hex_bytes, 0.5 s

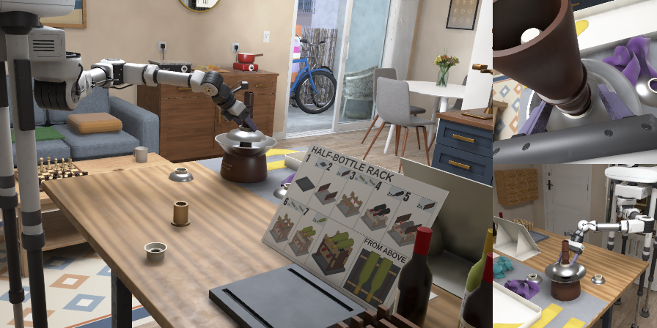R 29 402 1794, 57 71 41, 58 0 -81, 76. Base. Camera 598, 2 29 96, 100 -7 0

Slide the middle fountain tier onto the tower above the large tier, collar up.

8198813D78008008005AB800800800
